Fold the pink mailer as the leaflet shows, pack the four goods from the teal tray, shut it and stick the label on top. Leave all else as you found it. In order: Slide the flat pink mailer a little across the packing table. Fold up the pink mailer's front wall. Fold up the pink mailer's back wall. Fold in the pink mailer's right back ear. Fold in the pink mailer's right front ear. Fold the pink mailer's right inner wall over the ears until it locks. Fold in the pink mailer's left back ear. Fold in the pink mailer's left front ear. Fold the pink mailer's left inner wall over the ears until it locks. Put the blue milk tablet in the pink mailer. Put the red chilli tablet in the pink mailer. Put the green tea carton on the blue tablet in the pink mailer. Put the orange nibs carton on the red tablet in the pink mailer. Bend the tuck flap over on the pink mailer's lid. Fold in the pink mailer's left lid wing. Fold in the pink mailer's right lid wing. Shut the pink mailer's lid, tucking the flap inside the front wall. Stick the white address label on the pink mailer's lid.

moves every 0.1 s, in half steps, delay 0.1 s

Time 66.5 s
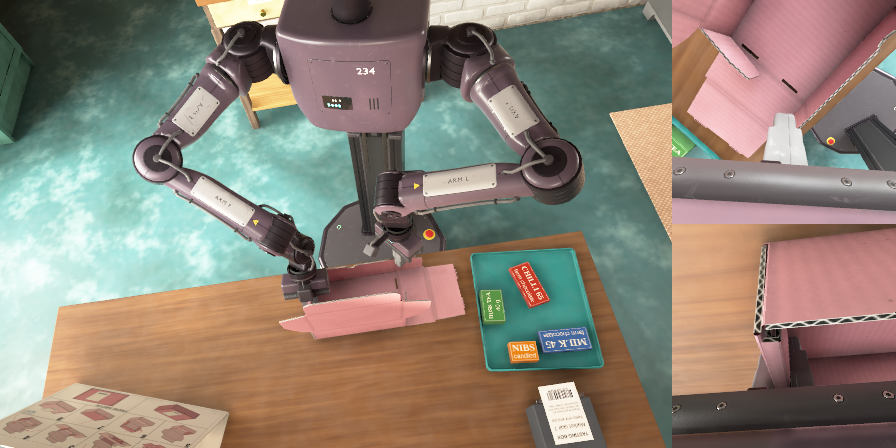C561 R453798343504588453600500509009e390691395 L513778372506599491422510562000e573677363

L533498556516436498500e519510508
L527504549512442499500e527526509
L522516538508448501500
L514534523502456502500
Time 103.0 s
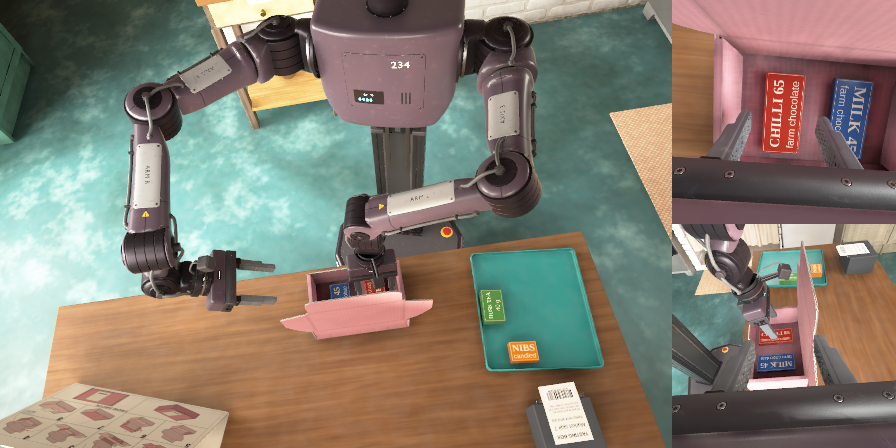C561 R444728338584553508510500400060e395672410 L495781352502597474400500491066e558680361

L565456510
L597486513498502500500
L611502516496502500497e596486509
L611504516498502500500
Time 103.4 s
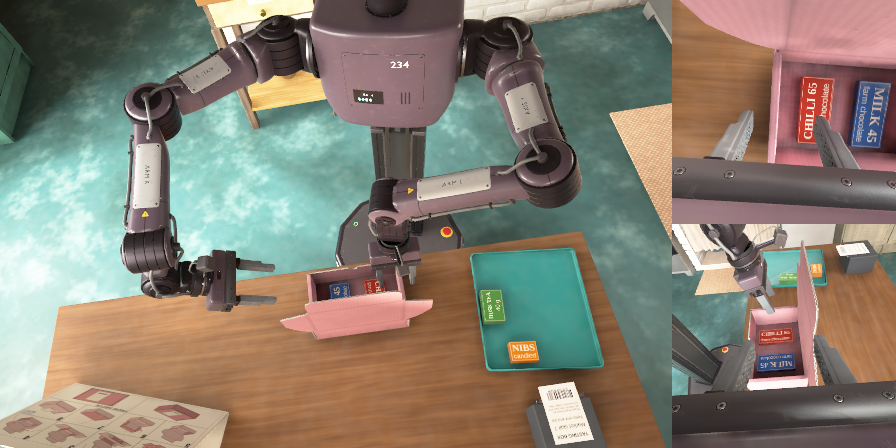C561 R445728338584553508510500400060e395672410 L513776355502596472400499492059e576675362

L609504512498504498500
L608506506498504498500
L607512496500504500500
L606518481502506500500e605500556
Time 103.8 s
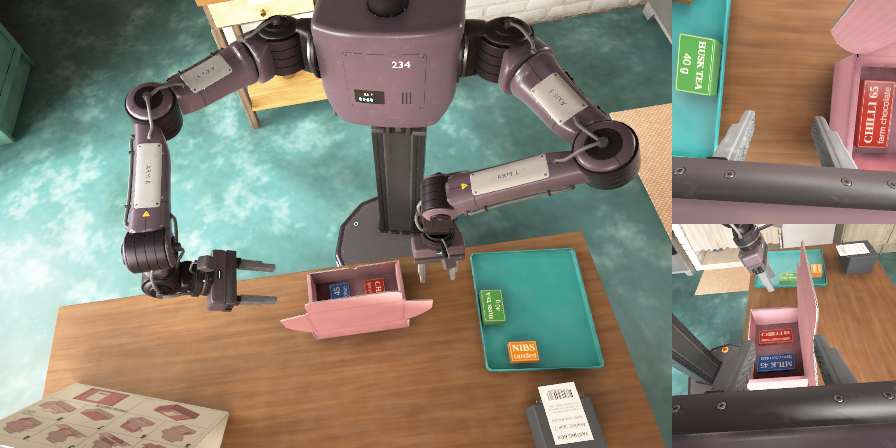C561 R444728338584553508510500400060e395672410 L536778355501596472400500495059e600675370

L603522467502506500500e599512563
L596526460502506500500e588528566
L586530460502508500500e569530560
L574534462502508500500e546526546
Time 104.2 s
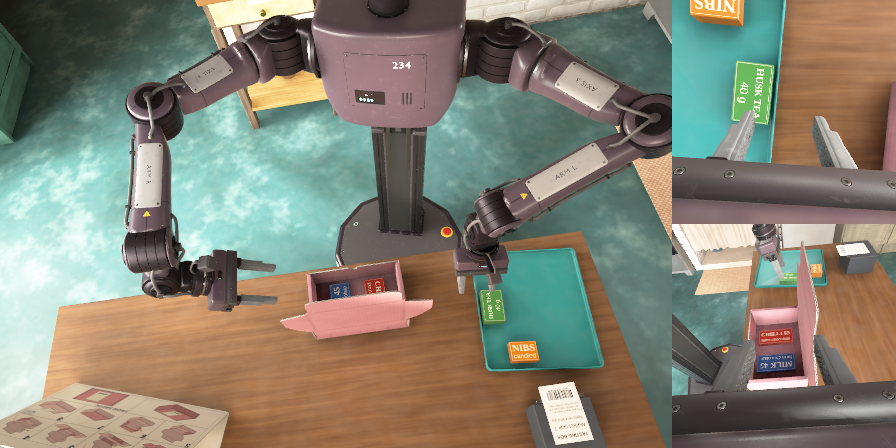C561 R445728338584553508510500400060e395672410 L557784347499596473400500500059e620679384

L548540476e518522522
L523540490
L506524499
hold
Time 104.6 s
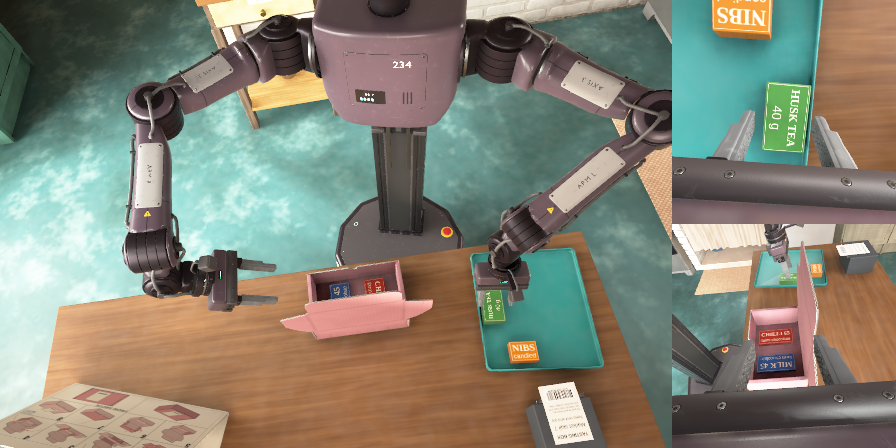C561 R445728338584553508510500400060e395672410 L564791343499597474400500502059e623682387

hold
hold
L502498502
hold
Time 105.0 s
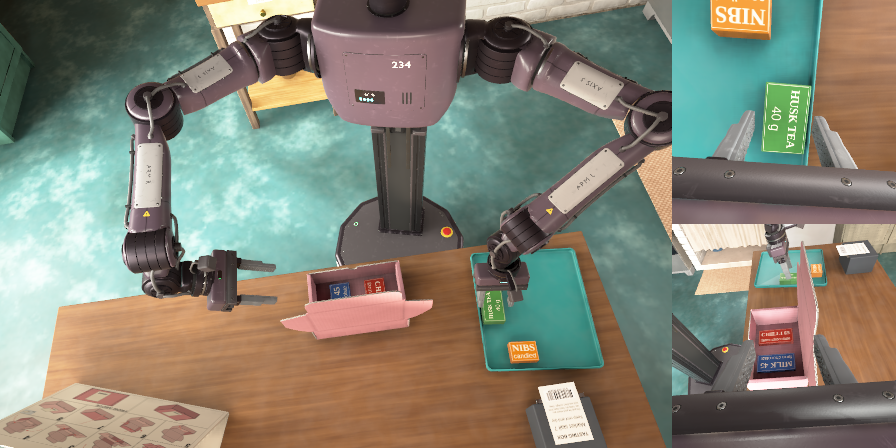C561 R445728338584553508510500400060e395672410 L564791343499597474400500502059e623682387

L498506500500502500503
L496516500
L498524502
L500526502
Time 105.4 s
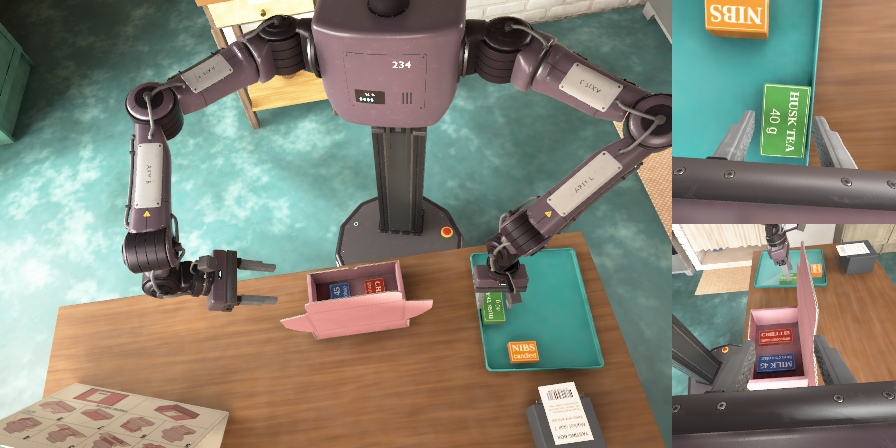C561 R445728338584553508510500400060e395672410 L564795343499597474400500503062e622684386

L500520504
hold
hold
L500500502500500500497
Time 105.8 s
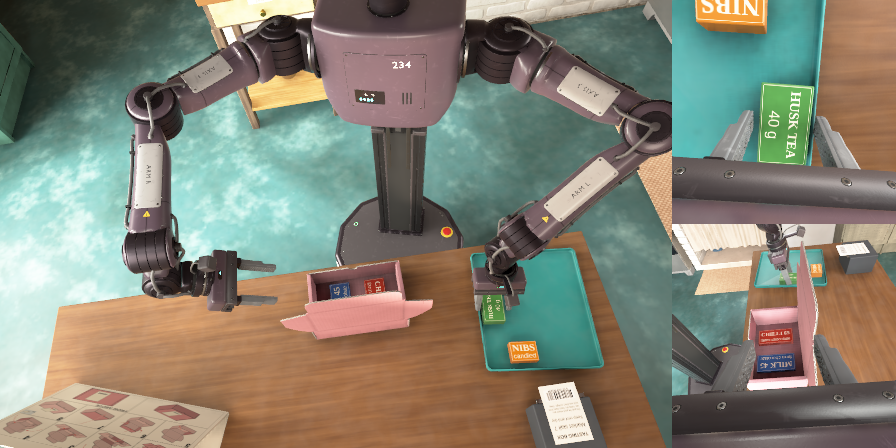C561 R445728338584553508510500400060e395672410 L564797343499597474400500503062e621685385

L500500502500500500496
hold
hold
L502498502500500500497
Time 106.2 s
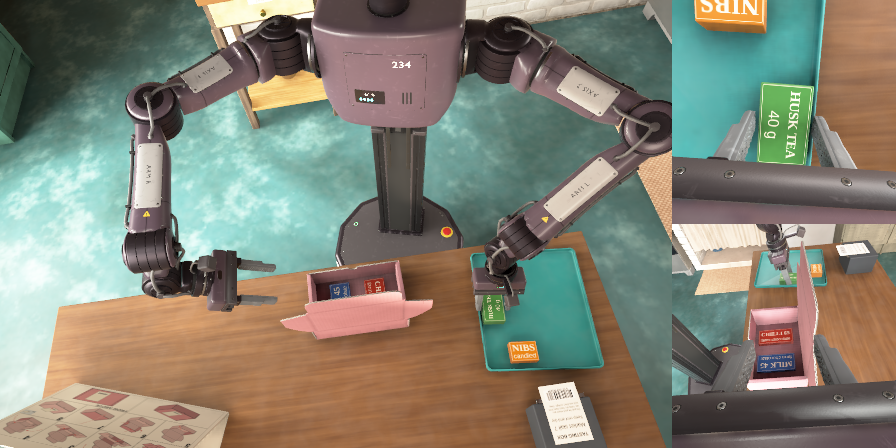C561 R445728338584553508510500400060e395672410 L564798343499597474400500503058e621685385

hold
L500498502500500500497
hold
L500498502500500500497
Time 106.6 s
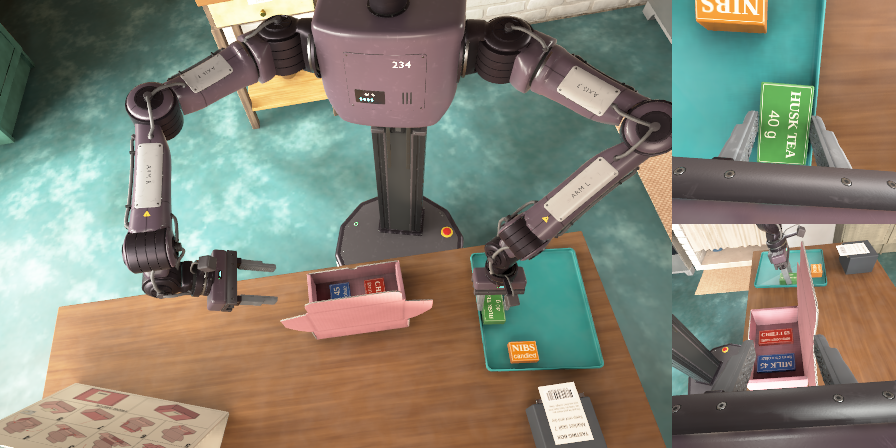C561 R445728338584553508510500400060e395672410 L564797343499597474400500503050e621685385

hold
L500498502500500500497
hold
L500496502
L502478502
L500458502
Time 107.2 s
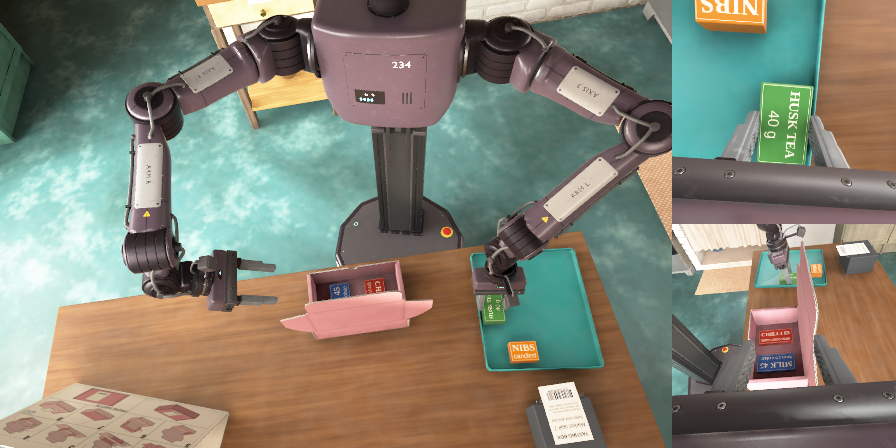C561 R445728338584553508510500400060e395672410 L564797343499597475400500503049e621684386

L493440505
L483432511498498500500
L460440524498496500500
L434454538498494500500e462482458
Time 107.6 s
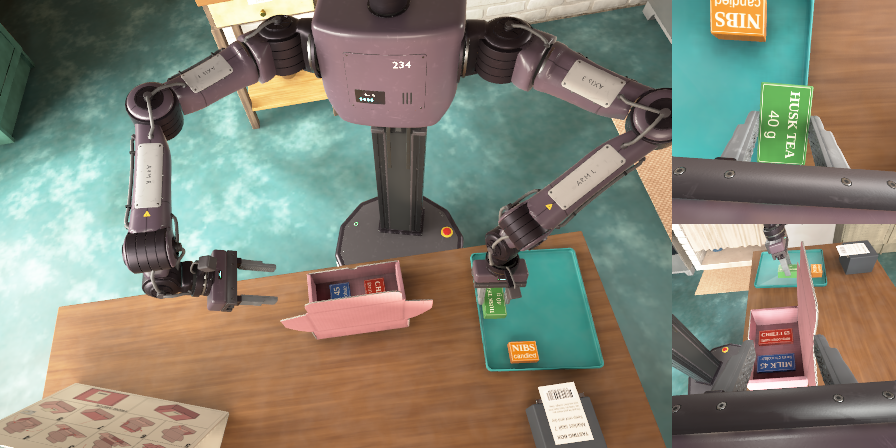C561 R445728338584553508510500400060e395672410 L561784345499596473400500502049e622680387

L418468545498492498500
L410476542496492498500
L402482537498494500500
L401486529500494502500
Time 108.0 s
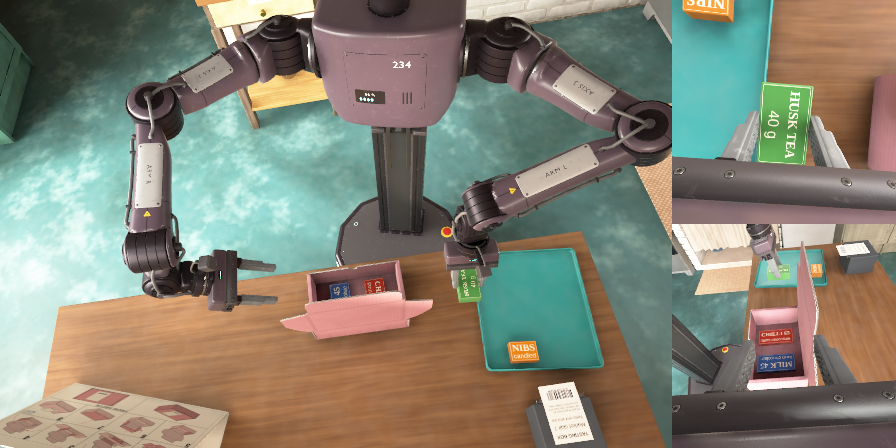C561 R445729338584553508510500400060e395672410 L543777354501596472400500497049e606679373

L400490515500494500500
L397494505500496500500e376486451
L396496497e377478463
L398496491502498500500e390488478
